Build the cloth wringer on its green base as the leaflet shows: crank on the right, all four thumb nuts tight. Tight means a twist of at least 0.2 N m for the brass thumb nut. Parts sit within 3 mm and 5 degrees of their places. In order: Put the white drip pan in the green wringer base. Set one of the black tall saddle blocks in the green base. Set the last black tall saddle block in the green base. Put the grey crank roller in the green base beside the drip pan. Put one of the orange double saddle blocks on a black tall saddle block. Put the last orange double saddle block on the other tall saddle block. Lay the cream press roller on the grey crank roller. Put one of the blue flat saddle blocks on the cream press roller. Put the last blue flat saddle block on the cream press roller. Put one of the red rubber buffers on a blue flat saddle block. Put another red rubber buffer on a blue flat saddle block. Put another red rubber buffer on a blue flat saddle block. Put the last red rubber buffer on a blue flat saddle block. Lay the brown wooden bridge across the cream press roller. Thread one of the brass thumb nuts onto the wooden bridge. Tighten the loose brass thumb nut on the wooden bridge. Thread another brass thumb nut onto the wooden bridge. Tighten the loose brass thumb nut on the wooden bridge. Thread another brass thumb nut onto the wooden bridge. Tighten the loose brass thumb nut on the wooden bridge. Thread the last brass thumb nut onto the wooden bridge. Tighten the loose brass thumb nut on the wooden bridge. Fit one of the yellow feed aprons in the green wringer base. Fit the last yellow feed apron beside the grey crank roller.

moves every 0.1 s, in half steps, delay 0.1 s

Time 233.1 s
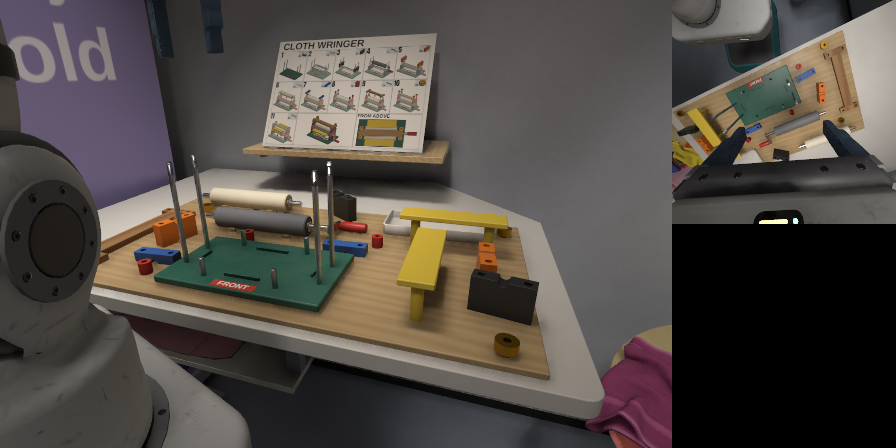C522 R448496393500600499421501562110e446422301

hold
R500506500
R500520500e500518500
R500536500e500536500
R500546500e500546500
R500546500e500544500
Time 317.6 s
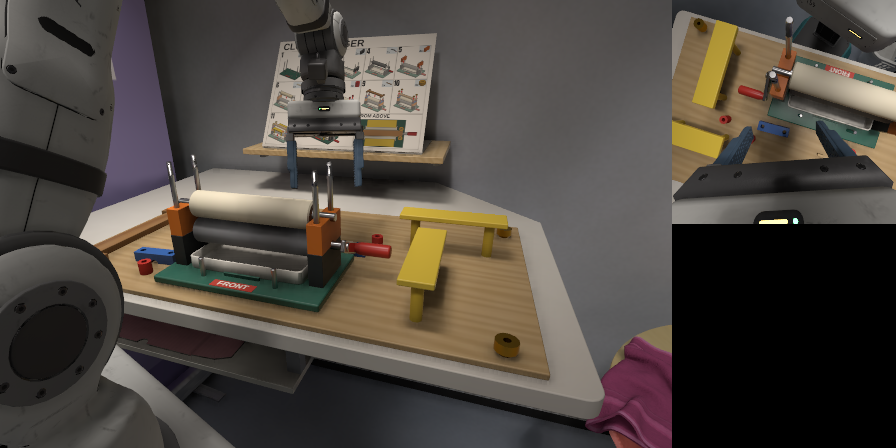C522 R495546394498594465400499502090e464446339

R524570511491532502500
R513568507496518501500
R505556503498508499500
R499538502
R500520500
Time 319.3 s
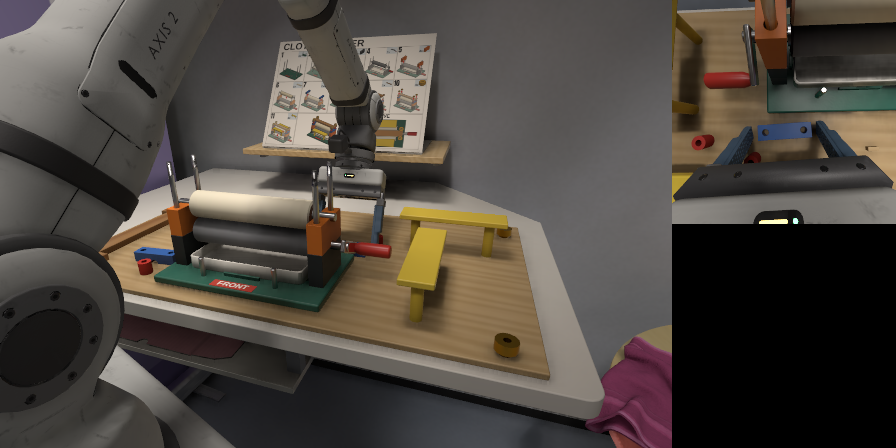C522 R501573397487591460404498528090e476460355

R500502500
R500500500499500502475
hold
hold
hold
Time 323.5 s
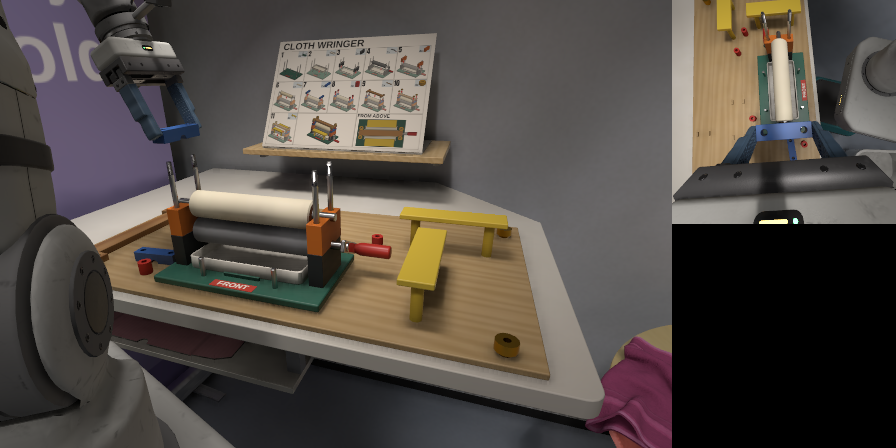C522 R440522392540590484467498406075e440437317

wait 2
R500510500
R501522498
R500530500
R500530500
R500528500
R500526500
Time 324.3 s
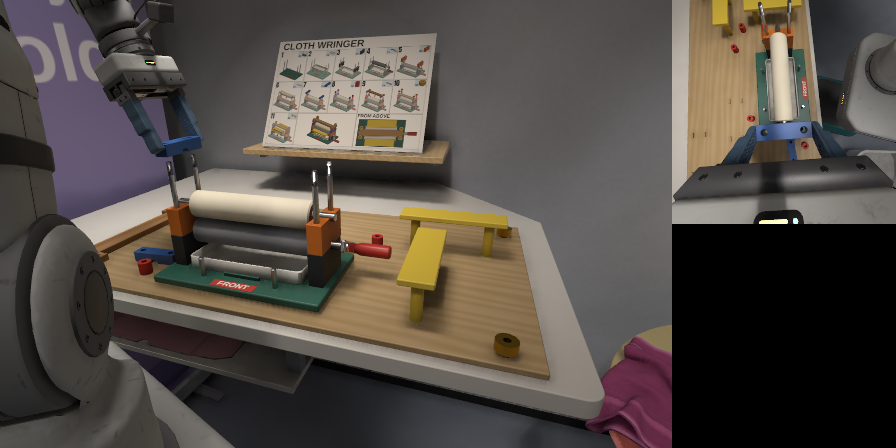C522 R440528391540590484467498406075e439437319

R500524500
R500524500
R500522500
R500518500
hold
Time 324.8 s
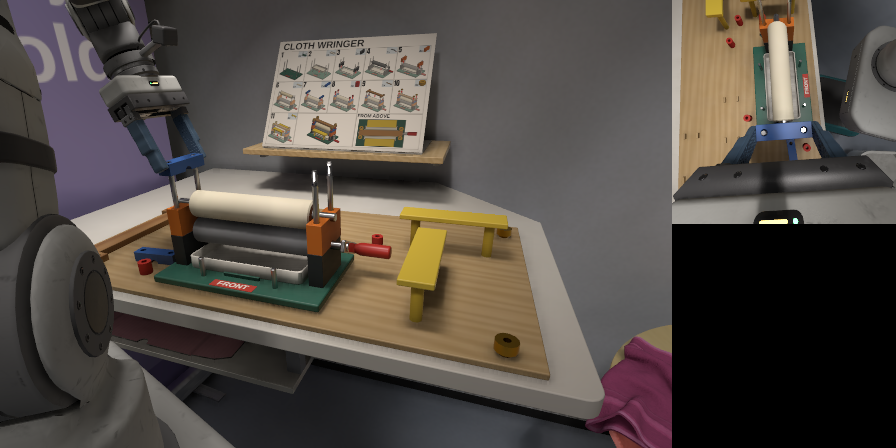C522 R440534391540590484467498406075e439438321

R500502500
hold
hold
hold
R500508500
R500520500
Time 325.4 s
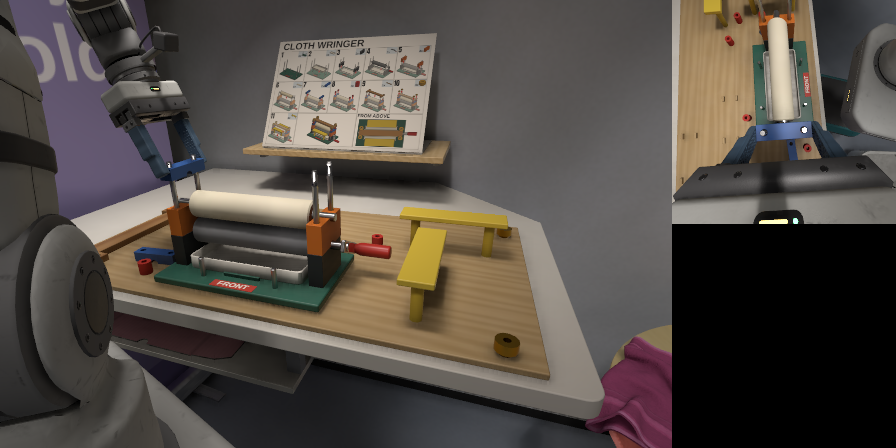C522 R440536391540590484467498406075e438438322

R500534500
R501542498
R500538500
R498528499500500500514
R498520499500500500510
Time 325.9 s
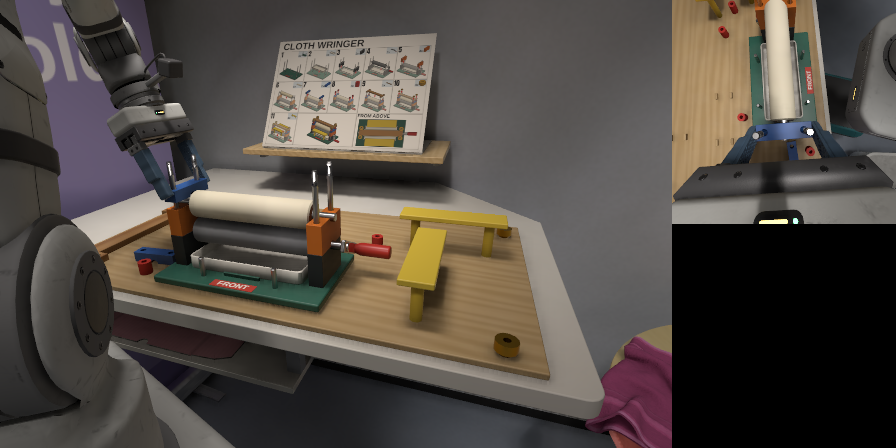C522 R440544392540590484467498406075e437439326

R500514500
hold
R500502500
hold
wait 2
R501486498
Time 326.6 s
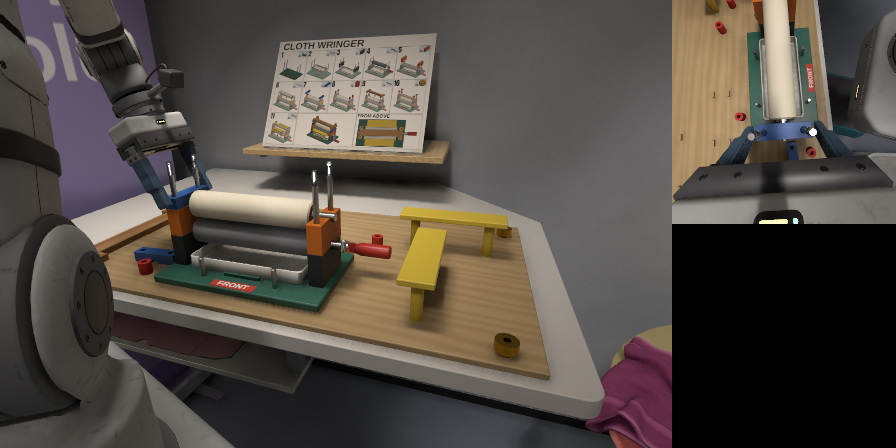C522 R440547391540590484467498406085e437440328

R500468500
R500442500
R501420498
R501400498500504500500
R499396498500510500460
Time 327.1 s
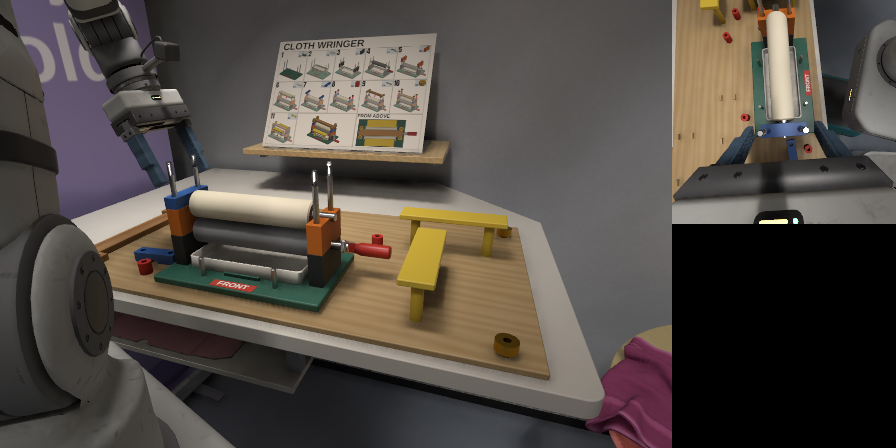C522 R440539391540590484467498406085e438438322

R492418500501524502460
R484446498502542507460
R480480499504556507500
R477502500504564507460
R475514502506568508500
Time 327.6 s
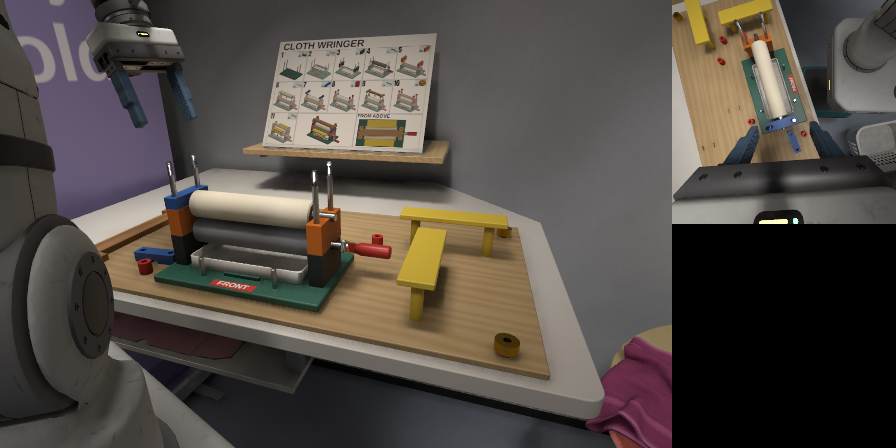C522 R437518391531592476442498418068e440437318

R475516502509568506500
R477516500509568504500
R477516502509568504500
R476516504509568504500
R476514504510568503500
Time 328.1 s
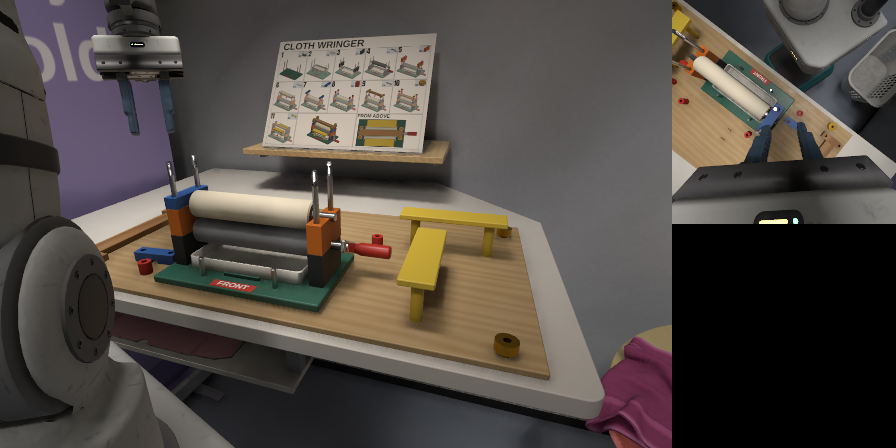C522 R431522391512595471408499461037e441438321

R476514504510568501500
R478514506511568499500
R480514507511568499500
R480514507509568496500
R480514505507568496500
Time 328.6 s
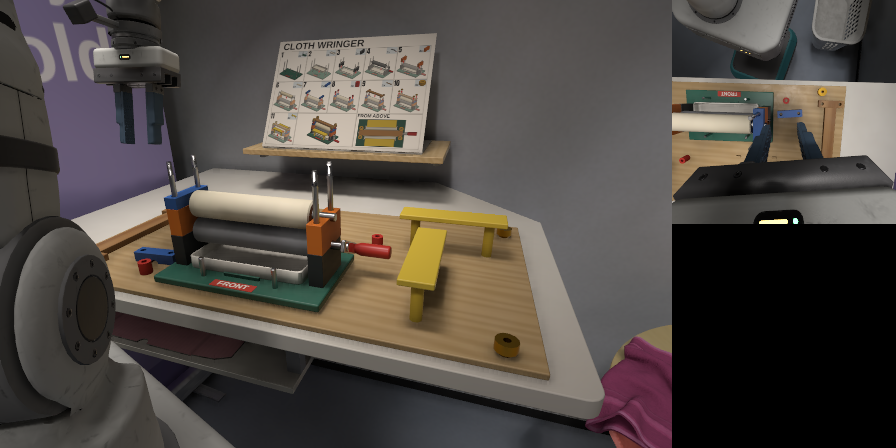C522 R424526393494598479404500528037e442437318

R480514505508568494500
R480514505508570494500
R482514506508568494500
R484514506506568493500
R482516506504568491500
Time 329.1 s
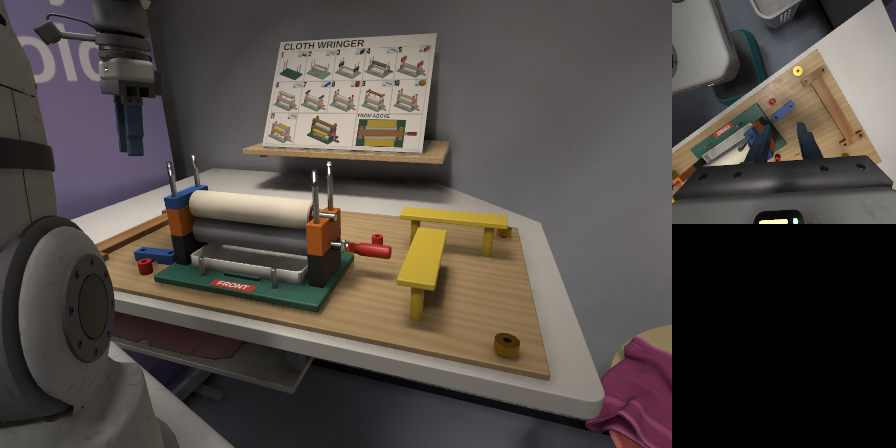C522 R419530394491599492439501579037e442436315

R482522504503568490500
R484530504501568490500
R484552504500568492500
R484576504500564492500
R489594503500550494500
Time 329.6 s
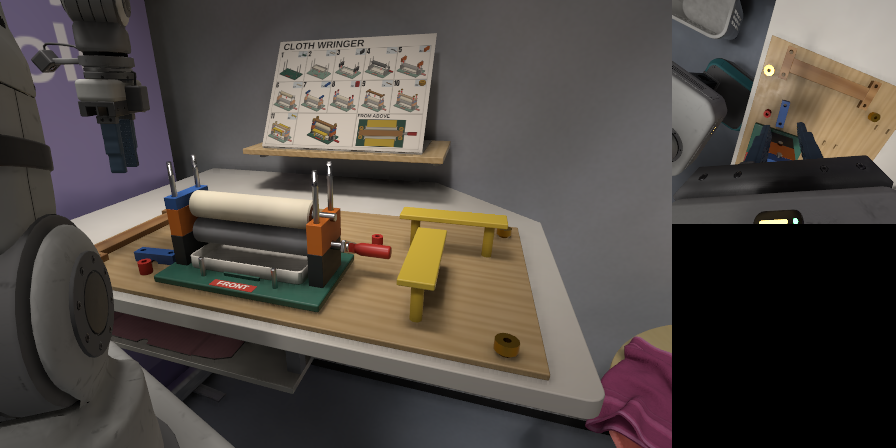C522 R415538395497600498496502600037e440437317

R492602500499534496500
R496592501499518498500
R498574499
R500550500
R500530500
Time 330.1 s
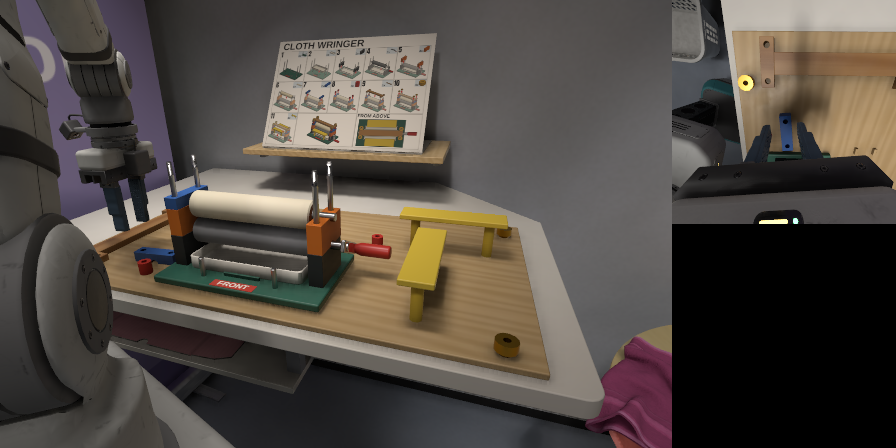C522 R413562396500600497524503597037e434441330

hold
hold
hold
R500500500
hold
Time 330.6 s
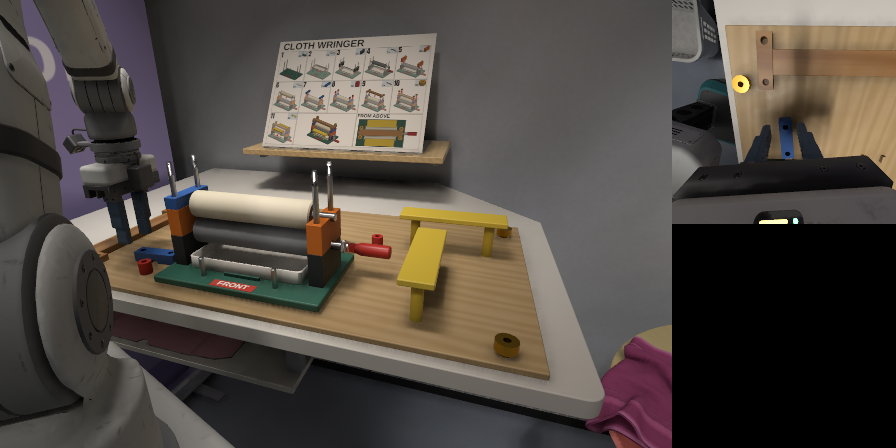C522 R413566396500600497524503597037e434442333

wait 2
R500510500
R501522502502500501500
R501532502
R499536502
R500530500
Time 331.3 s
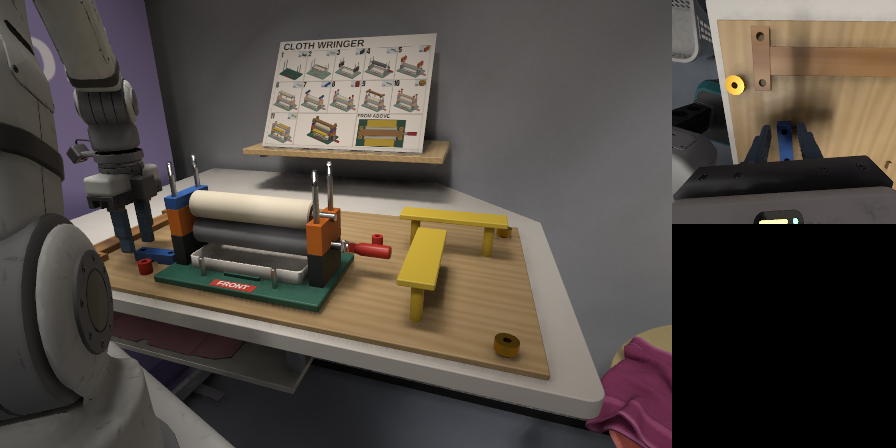C522 R413571396500600498524502597037e433444335

R500522500
hold
hold
hold
R500500500500500500474
hold
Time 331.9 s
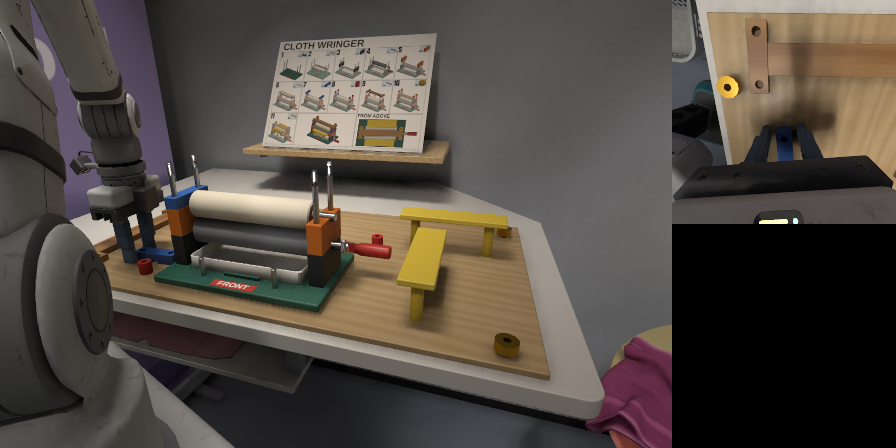C522 R413574396500600498524502597037e432445338

hold
hold
hold
hold
R500494500
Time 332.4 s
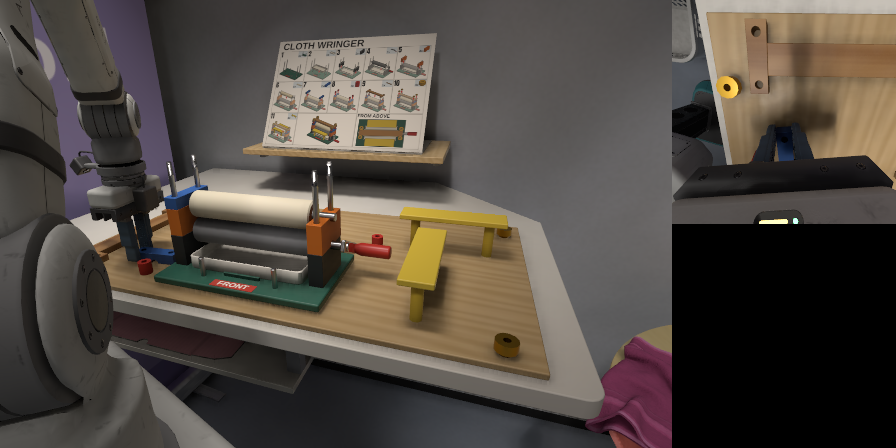C522 R413574396500600498524502597022e432445339

R500486500
R500468500
R500450500
R501440498
R500444500
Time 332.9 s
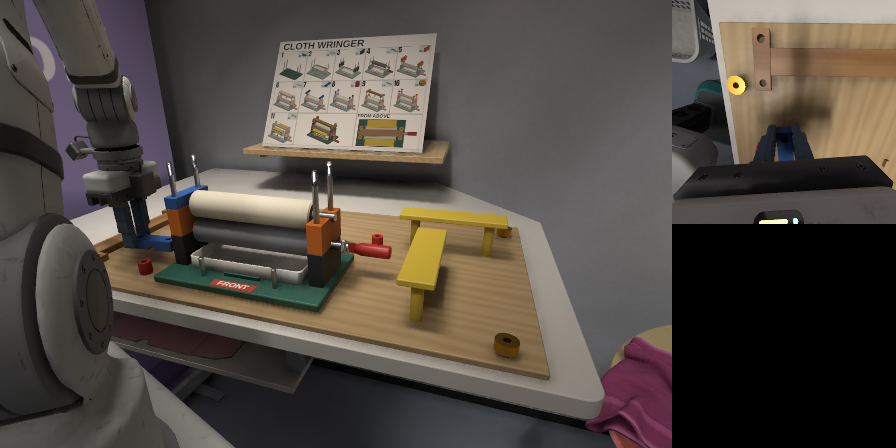C522 R413567396500600498524502597021e433443334

R500456500
R500472500
R500484500
R500494500
hold
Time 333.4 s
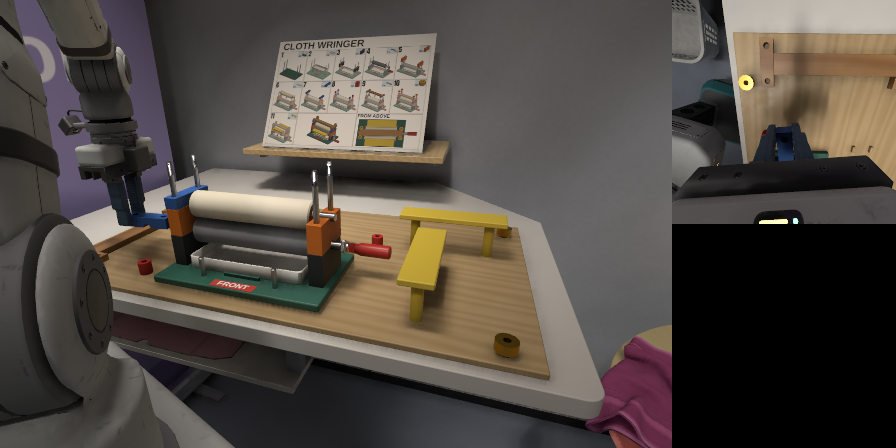C522 R413558396500600498524502597021e435440328

hold
R500486500
R500470500
R501442498
R501416498
R502392499
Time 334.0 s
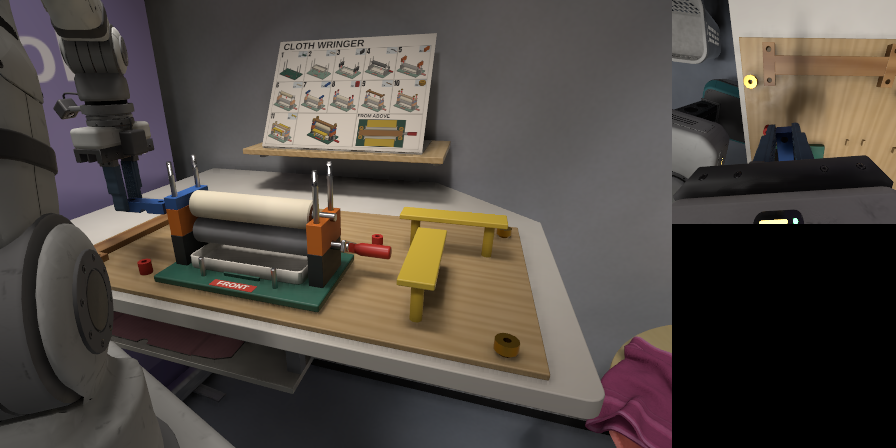C522 R413550396500600498524502597021e436439324

R507384498500498500500
R520392493500490500500
R540408488500480500500
R567438481500468500500
R592466475501458498500
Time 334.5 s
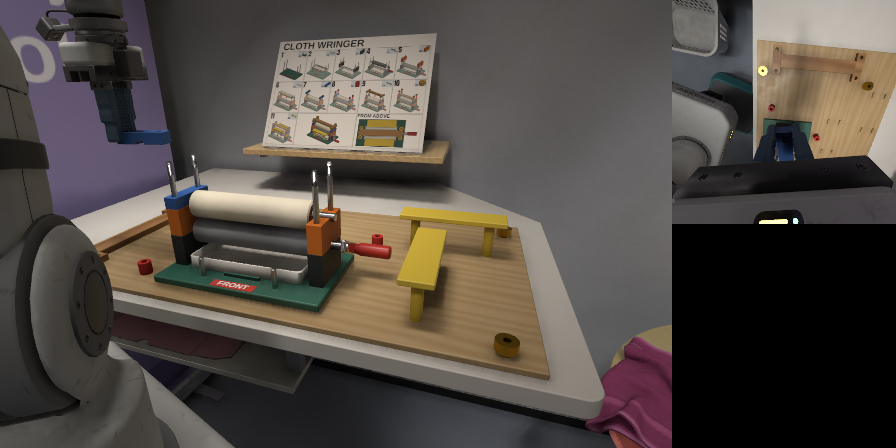C522 R419523394499600499514501599021e442435310

R610490467501448498500
R617500465501444498500
R620506461501442498500
R618506459501440498500
R618506453501436498500
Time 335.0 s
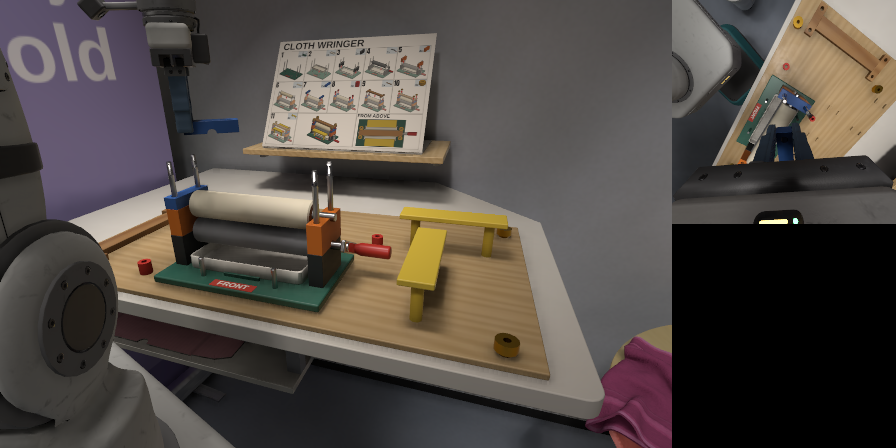C522 R445521387499600500471500596021e446434298

R615508450501436498500
R611508447501436498500
R606508445499436498500
R592506448499442498500
R578506454499450498500
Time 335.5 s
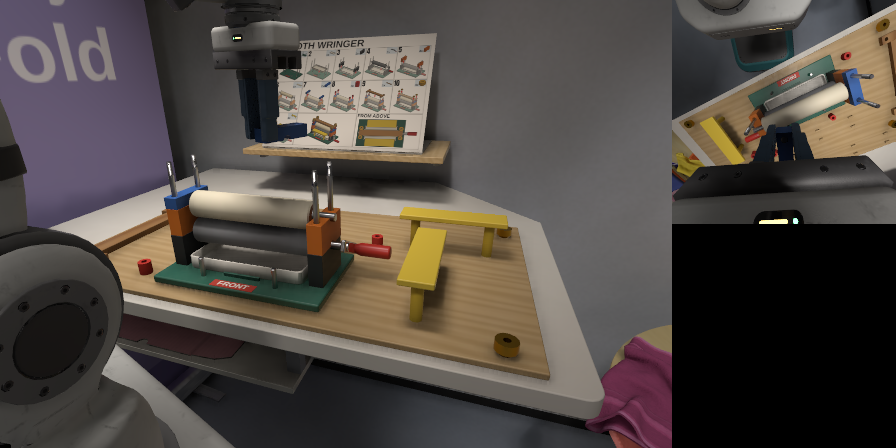C522 R474522373498600500424499565021e444434290

R564504463499460498500
R549504470501468498500
R534504480500478500500
R520502489498486499500
R509500496
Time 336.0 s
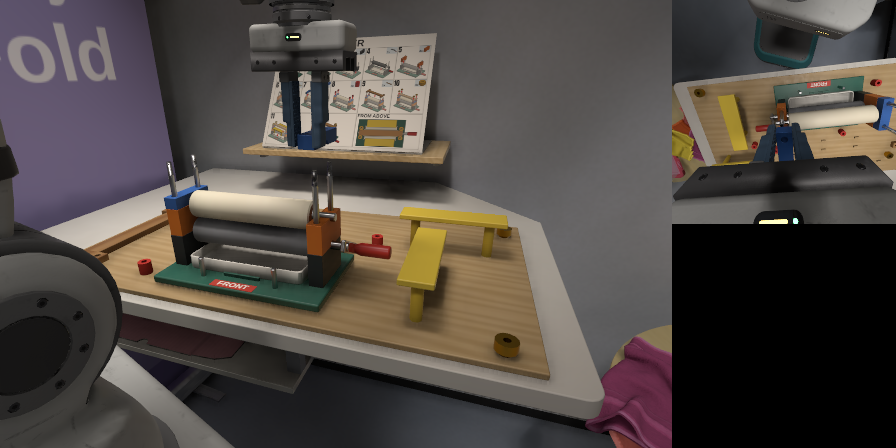C522 R490523364498600499406498534021e443434290

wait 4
R500500500
hold
hold
R500512500502500501500
R499522502
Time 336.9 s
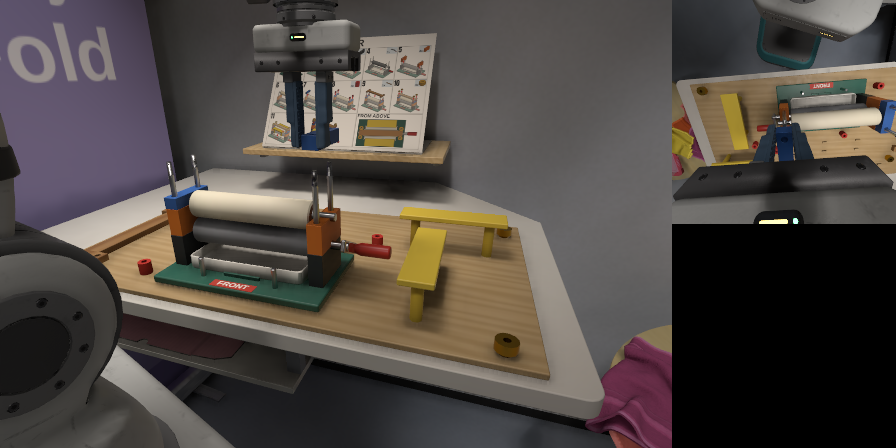C522 R491523364499600499406499533021e443434290

R501528502
R499530502501498498500
R500528500
R500526500
R500524500
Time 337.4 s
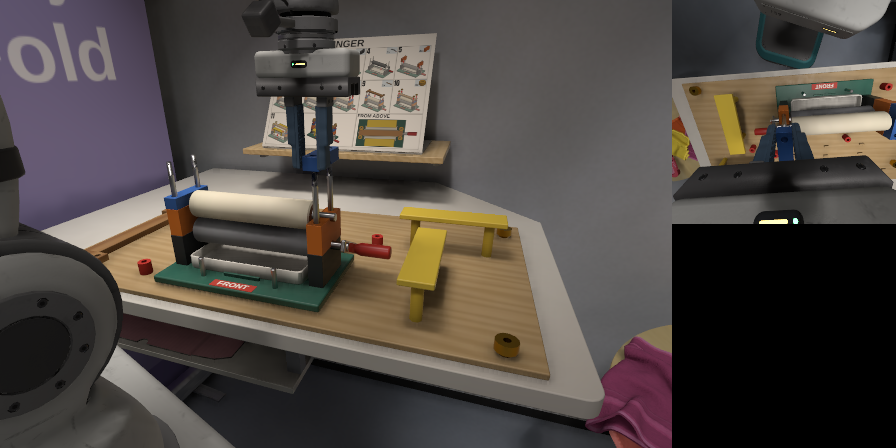C522 R490530364499600500405499532021e445434292

R500524500
R500522500
R500518500
R500510500
hold
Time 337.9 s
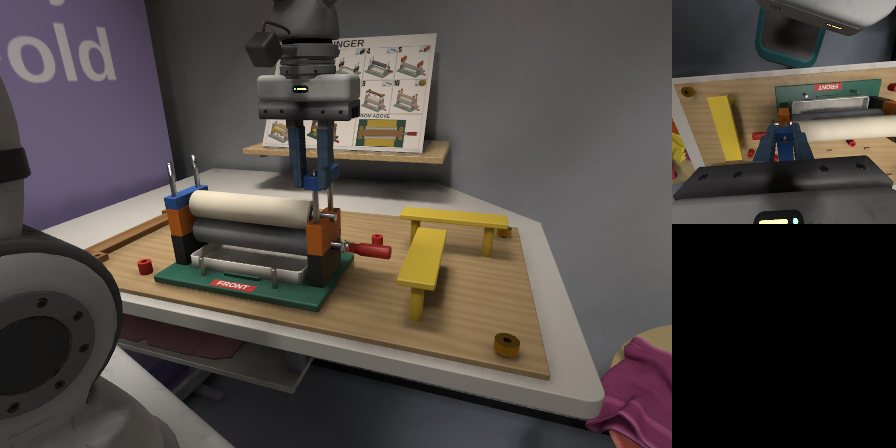C522 R490536364499600499405499532021e446434295

hold
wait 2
R500508500
R500520500
R500534500
R500542500
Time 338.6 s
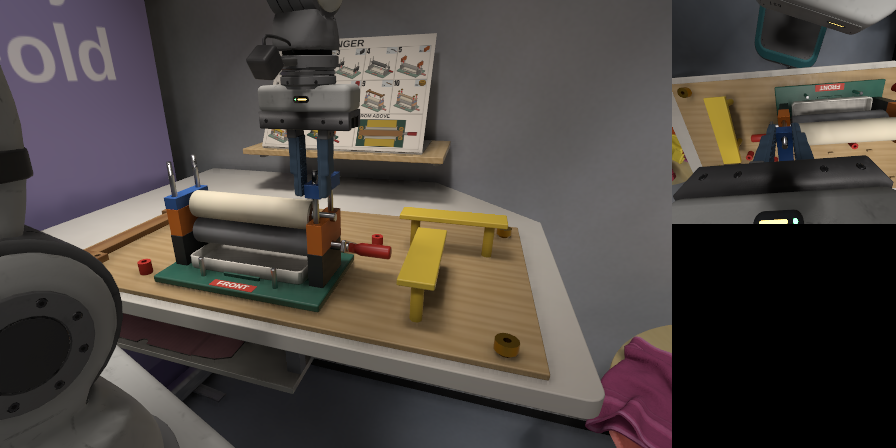C522 R490540364499600500405499532021e447434296

R501538498
R500528500500500500514
R500518500500500500510
R500512500
R500506500
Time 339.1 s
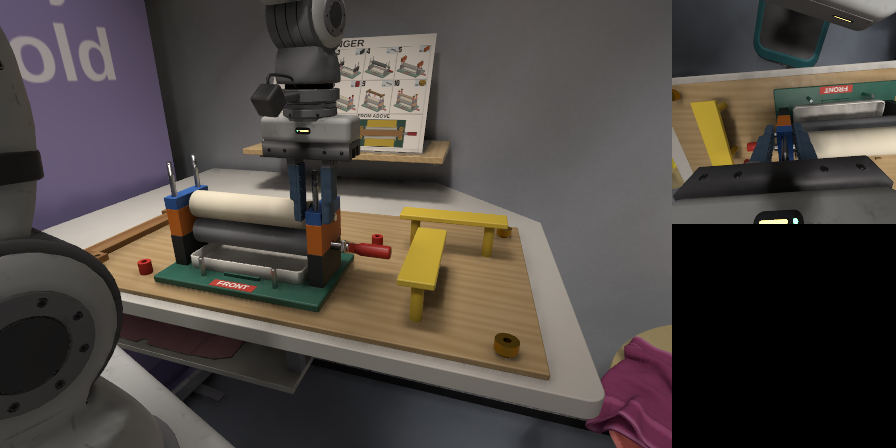C522 R490547364499600499405499532031e450434300

hold
hold
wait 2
R500488500
R500472500
R501448498
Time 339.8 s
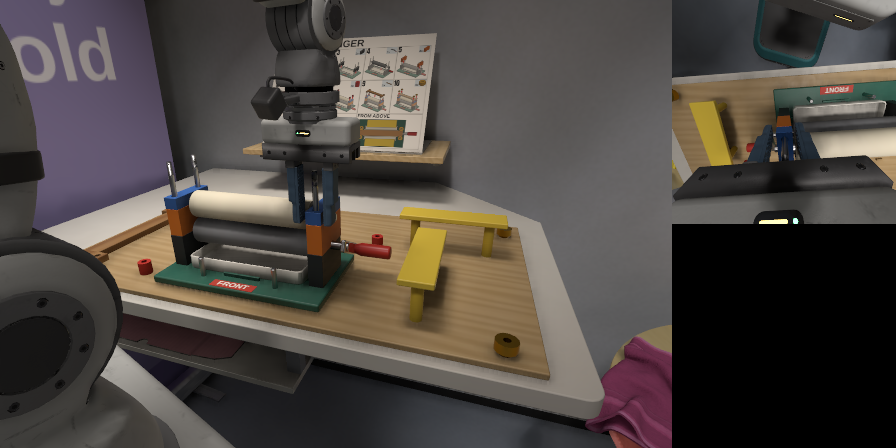C522 R490548364499600499405499532031e450434300

R501428498
R500410500500502500500
R501404504500504500503
R509422515500510500500
R519448530499516502500
